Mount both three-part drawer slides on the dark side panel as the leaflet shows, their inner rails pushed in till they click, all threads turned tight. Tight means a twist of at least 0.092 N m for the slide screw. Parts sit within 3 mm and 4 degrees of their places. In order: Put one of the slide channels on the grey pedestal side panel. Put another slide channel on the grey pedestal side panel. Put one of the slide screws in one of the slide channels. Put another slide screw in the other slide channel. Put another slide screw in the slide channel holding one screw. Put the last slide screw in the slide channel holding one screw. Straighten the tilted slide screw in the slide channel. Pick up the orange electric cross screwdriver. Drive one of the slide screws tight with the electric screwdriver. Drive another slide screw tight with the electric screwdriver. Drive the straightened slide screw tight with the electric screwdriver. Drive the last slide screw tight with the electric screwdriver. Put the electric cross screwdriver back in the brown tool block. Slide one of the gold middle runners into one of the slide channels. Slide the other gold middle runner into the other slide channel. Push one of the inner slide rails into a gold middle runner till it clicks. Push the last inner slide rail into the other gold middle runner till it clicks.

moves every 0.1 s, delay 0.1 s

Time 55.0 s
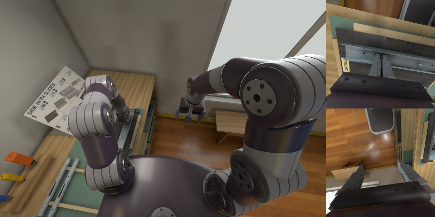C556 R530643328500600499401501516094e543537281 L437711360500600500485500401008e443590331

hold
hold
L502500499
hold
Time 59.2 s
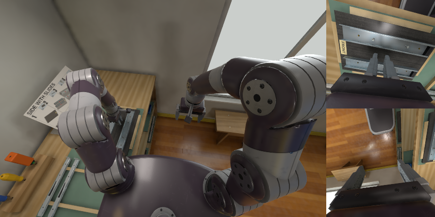C557 R530643328500600499401501516094e543537280 L424698352498600501488501401020e437578325

L443479467499498503500
L443480467499499503500
L442481467499501503500
L442481467499502504500
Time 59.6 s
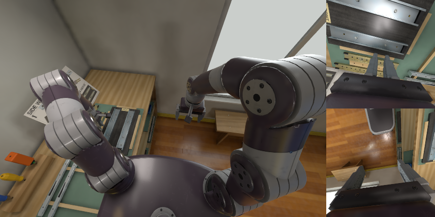C556 R530643328500600499401500516094e543537281 L399690339496600501490501401020e423571314

L442481467499502504500
L443480466499501503540
L443480466500499503540
L443480466500499504539
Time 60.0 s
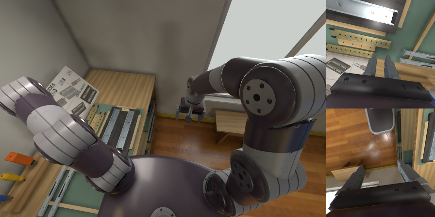C556 R530643328500600499401500516094e543537281 L374682325492600502487501401041e412567302

L443480466499499504500
L443479467499499503500
L443480467499499503500
L443480466499499504500
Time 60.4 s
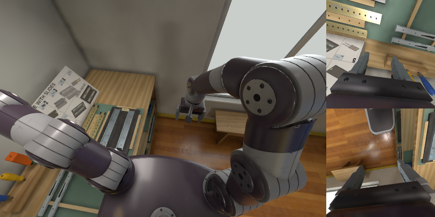C556 R530643328500600499401500516094e543537281 L349673311489599502489501401064e403567292

L443480466500498504500
L445480467
L452482471499499503500
L460486475499499503500
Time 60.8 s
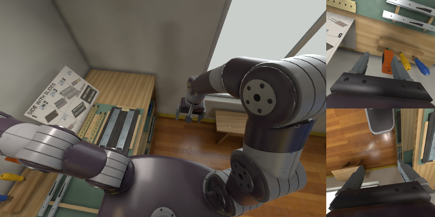C556 R530643328500600499401500516094e543537281 L325665298486599502490501400064e394572284

L472490483
L483493489500500502500
L493496495
L499498498
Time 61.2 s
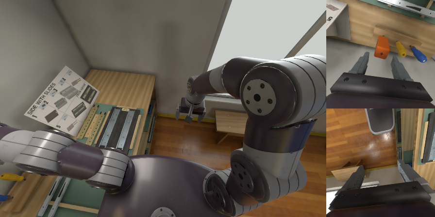C556 R530643328500600499401501516094e543537281 L315662292483599502491500400064e388578280

hold
hold
L505500499500500499500
L509500499
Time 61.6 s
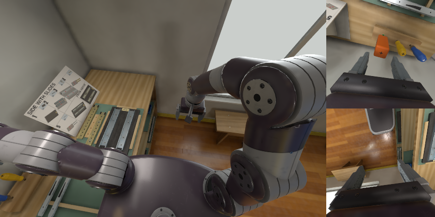C556 R530643328500600499401501516094e543537281 L315662291483599502491500400064e388578280

L511499498499500498500
L511498498
L507499499500500498500
hold
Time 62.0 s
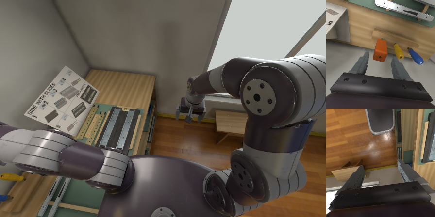C556 R530643328500600499401501516094e543537281 L318662291485599501491500400064e389576280

hold
L501501499500503500500
L501504499500507501500
L500513500500509501500
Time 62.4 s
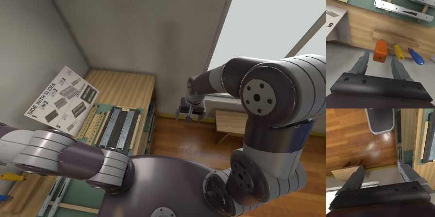C556 R530643328500600499401501516094e543537281 L319663291486599502487500401064e389577279

L498522500500508500500
L497530500500505500500
L496533501
L497530501
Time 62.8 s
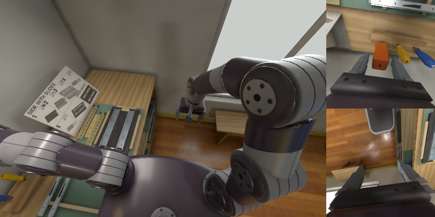C556 R530643328500600499401501516094e543537281 L317674291487599503478500403064e386583279

L497523500
L499516500
L500510500
L500504500
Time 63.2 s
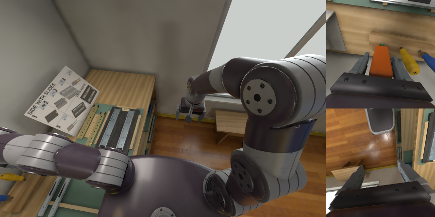C556 R530643328500600499401501516094e543537281 L316683291487599503478500402064e384591280

L500500500500500500477
hold
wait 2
L501498499500500500493
L501493499500500500504
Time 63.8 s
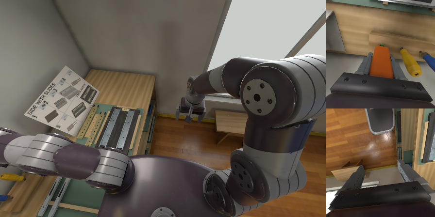C556 R530643328500600499401501516094e543537281 L316684291487599503478500402046e383593280

L501485499
L501472500
L502462500
L503459500
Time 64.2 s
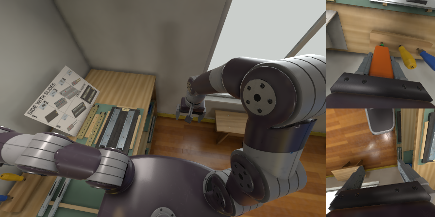C556 R530643328501600499401501516094e544537281 L316676291487599503478500402046e385588280

L507462502
L524476511
L542491520
L554499527
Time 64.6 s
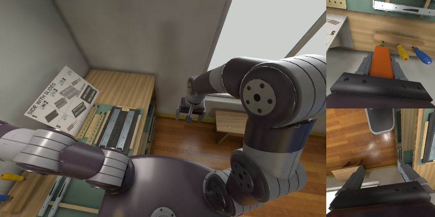C556 R530642328501600499401501516094e544537281 L323665295486599503478500402046e390576281

L559501530
L561503531
L561503530
L561503530
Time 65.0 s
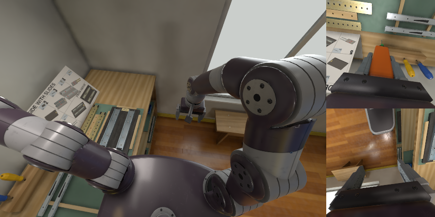C556 R530643328501600499401501516094e543537281 L347666307486599502478499402046e403564287

L560503531
L560503531
L561503531
L561504531
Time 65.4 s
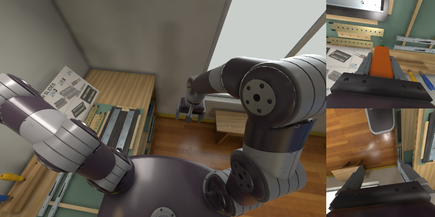C556 R530643328501600499401501516094e543537281 L373668321486599502478499402046e416557294

L559504530
L552503526501500499500
L543502522
L530501515
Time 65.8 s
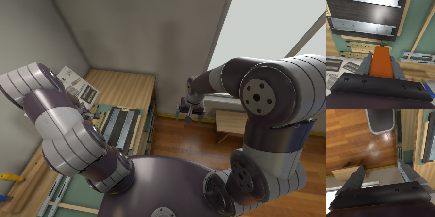C556 R530643328501600499401501516094e543537281 L396670333485599502478499402046e428556300

L518501508
L509500503
hold
hold
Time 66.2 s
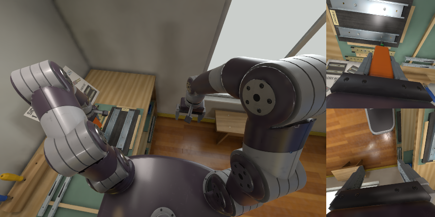C556 R530643328500600499401501516094e543537281 L403671336486599503478500402046e433556303

hold
L504499500
L506500500
L507500500
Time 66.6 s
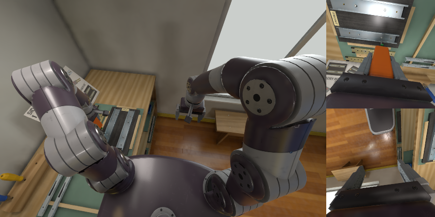C556 R530643328500600499401501516094e543537281 L403671337486599503478500402046e433556303

L507500500
L504500500
L502501499
L500502499
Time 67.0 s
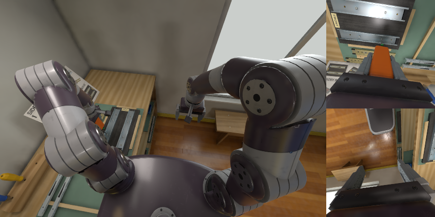C556 R530643328500600499401501516094e543537281 L405672337486599503478500402046e433556304

L499502499
L500502499
L500503499
L500506500
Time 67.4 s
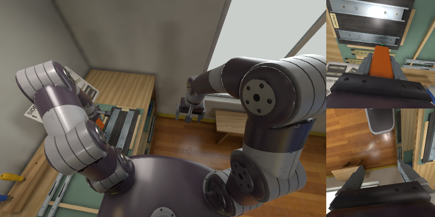C556 R529643328500600499401500516094e542537281 L405673337487599502478499402046e433557305

L500508500
L500509499
L500510499501500500500
L500511500
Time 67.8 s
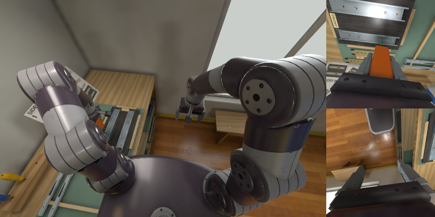C556 R529643329500600499401500516094e542537282 L404674338486599502478499402046e432558306

L500511500
hold
L499511499
L499511499
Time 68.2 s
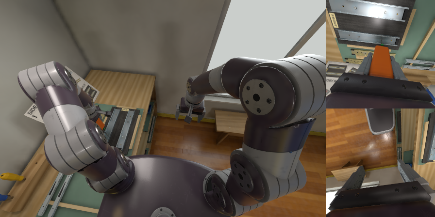C556 R529643329500600499401500516094e542537282 L404674338486599502478499402046e432558306

L500511500
L500511500
L500511500
L500511499
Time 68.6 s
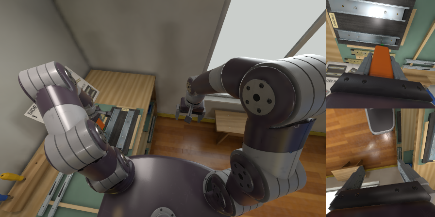C556 R529643329500600499401500516094e542537282 L404674338486599502478499402046e432558306

L500511499
L500511499
L500511500
L500511500
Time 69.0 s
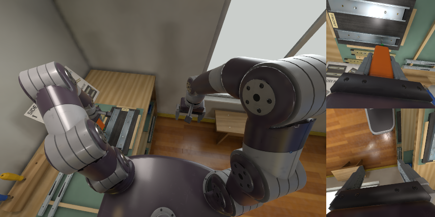C556 R529643329500600499401500516094e542537282 L404675338486599502478499402046e432559306

L500511500
L500511499
L500511499
hold
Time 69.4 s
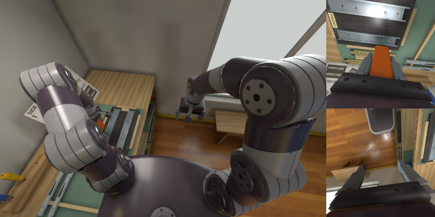C556 R529643329500600499401500516094e542537282 L404675338486599502478499402046e432559307

hold
L500510500
hold
hold
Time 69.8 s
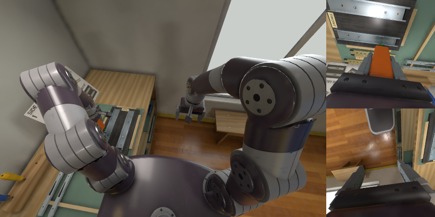C556 R529643329500600499401500516094e542537282 L404676338486599502480499402046e432559307

hold
hold
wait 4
L500507499501499500500
L500505499501496500500
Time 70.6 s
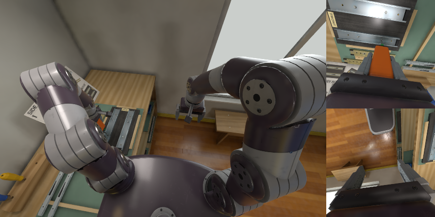C556 R529643329500600499401500516094e542537282 L404676338486599502480499402046e431559307

L500503499501496500500
L500499499501496500500
L500494500
L501488500
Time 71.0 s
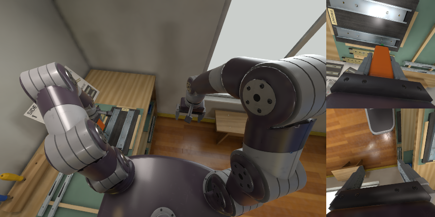C556 R530642328500600499401501516094e543537281 L405676337486599502485500401046e433559306

L508484498
L517485495500501500500
L531490493500503500500
L544496492500505500500
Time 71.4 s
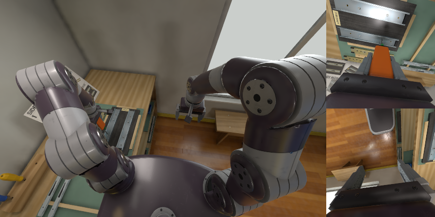C556 R530642328501600499401501516094e543537281 L408671336486599502486500401046e436555302

L547499492500505499500
L542500492500504499500
L530500494500503499500
L518500496500502499500
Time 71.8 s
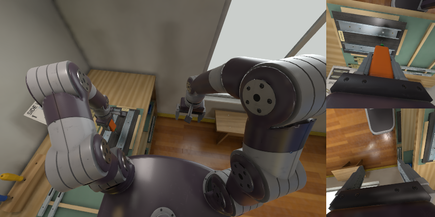C556 R529643328500600499401501516094e542537281 L426670333485599503479500402046e446553299

L508500497
hold
L501498499
hold
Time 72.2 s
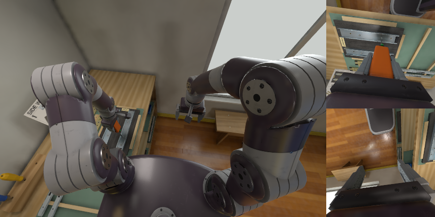C556 R530643328500600499401501516094e543537281 L431670332486599503478500403046e448552298

L501499499
L503501499
L505503499
L504502499
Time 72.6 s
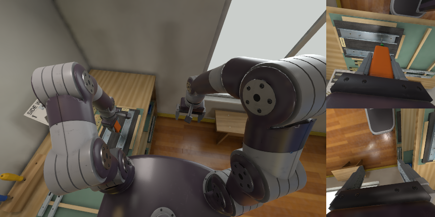C556 R530643328500600499401501516094e543537281 L431671332486599503478500403046e448553298

L502502499
L501503499
L500505499
L500505499
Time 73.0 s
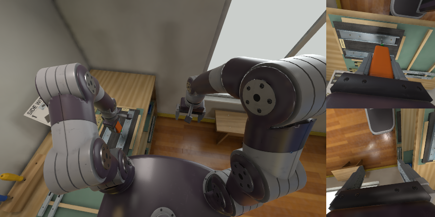C556 R529643328500600499401501516094e543537281 L432673332486599503478500403046e448554299

L501506499
L501508499
L500509499
hold
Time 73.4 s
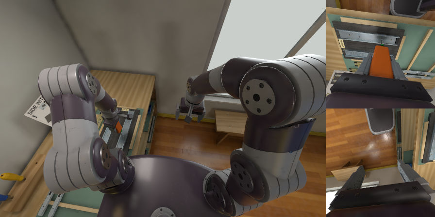C556 R529643329500600499401500516094e542537282 L432673333485599503478500403046e448555301

L500510499
hold
L500510499
hold
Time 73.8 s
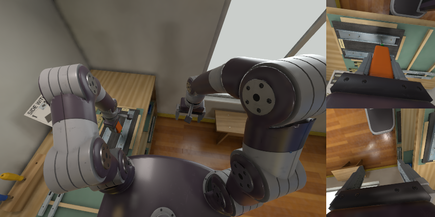C556 R529643329500600499401500516094e542537282 L432674333485599503478500403046e448555301

L500510499
L500510499
L500510499
hold
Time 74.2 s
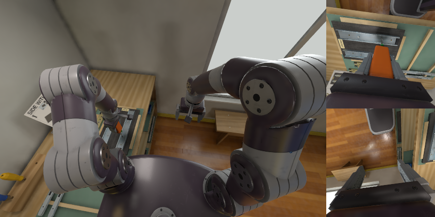C556 R529643329500600499401500516094e542537282 L432674333485599503478500403046e448555301

L499510499
L499510499
L500510499
L500510499
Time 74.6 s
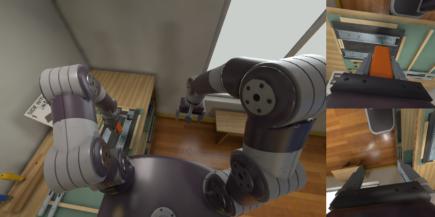C556 R529643329500600499401500516094e542537282 L431675333486599503478500403046e448556301

hold
L500510499
L500510499
hold
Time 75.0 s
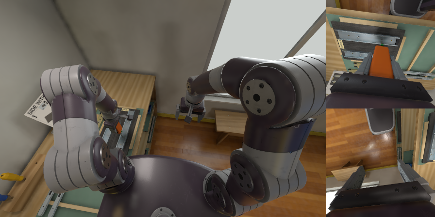C556 R529643329500600499401500516094e542537282 L432675333485599503478500403046e448556302

hold
hold
hold
hold
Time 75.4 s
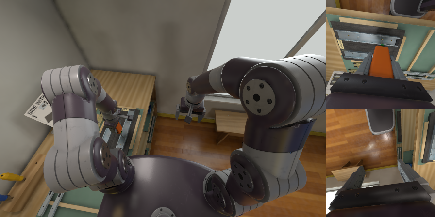C556 R529643329500600499401500516094e542537282 L432675333485599503478500403046e448556302

hold
L500506500
hold
hold
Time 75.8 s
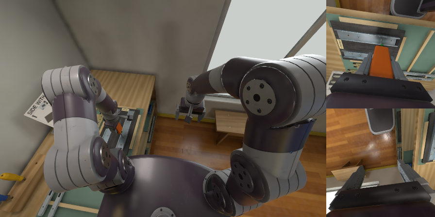C556 R529642329500600499401500516094e542537281 L432676333486599503479500402046e448557302

hold
hold
hold
L500504499500499500500
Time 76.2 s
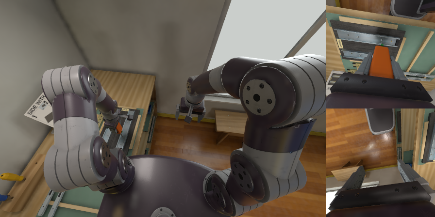C556 R529643329500600499401500516094e542537281 L432676333486599503480500402046e448557302

L500503499500496499500
L499500499500495499500
L500496499501495500500
L501491499
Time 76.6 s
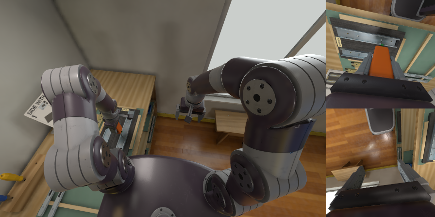C556 R530642328500600499401501516094e543537281 L432676332487599502485500401046e448556301

L501486501500499500500
L501486507500500500500
L502488517500501500500
L504493533500503500500
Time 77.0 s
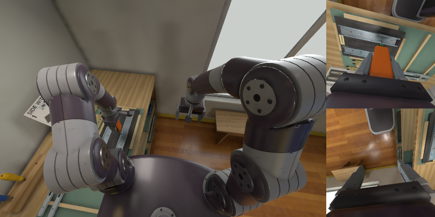C556 R529642328500600499401501516094e543537281 L432671335486599502487500401046e449554300

L505497547500505500500
L505499548500505500500
L505499542501505500500
L504499529502504500500
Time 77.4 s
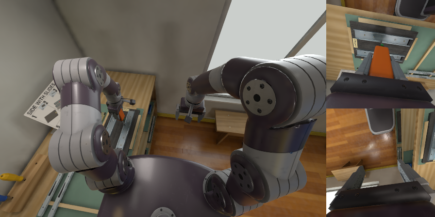C557 R530643328500600499401501516094e543537280 L434670353486599501480499402046e449557309

L502498516
L501497506
L501498501
hold
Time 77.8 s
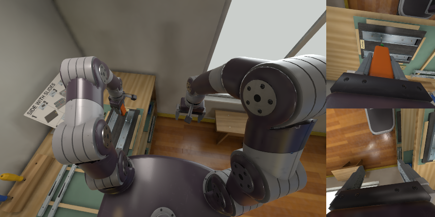C556 R529643328500600499401501516094e543536280 L435670360486599503478500403046e449560314

hold
L503501499
L505503499
L504502499
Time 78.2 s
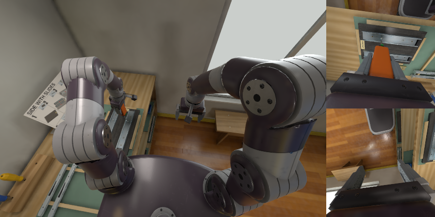C557 R530643328500600499401501516094e543537281 L435671361486599503478500402046e450560315

L502501499
L501503499
L501505499
L501505499
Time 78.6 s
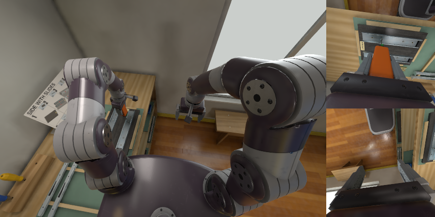C556 R529643328500600499401501516094e543537281 L436673361487599503478500403046e450561316

L500506499
L500507499
L500509499
hold
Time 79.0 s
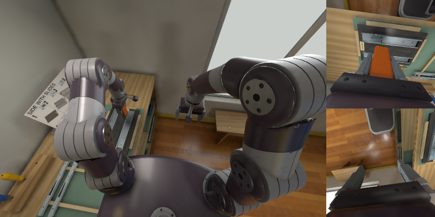C556 R529643329500600499401500516094e542537282 L436674361486599503478500402046e449562317

L500509499
L499510499
hold
L500510499
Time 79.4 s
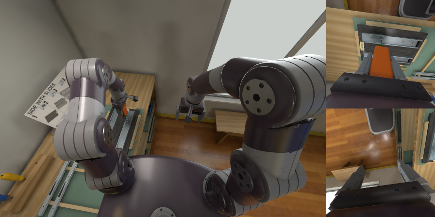C556 R529643329500600499401500516094e542537282 L436674362486599503478500402046e449562318

L500510499
hold
L499510499
hold
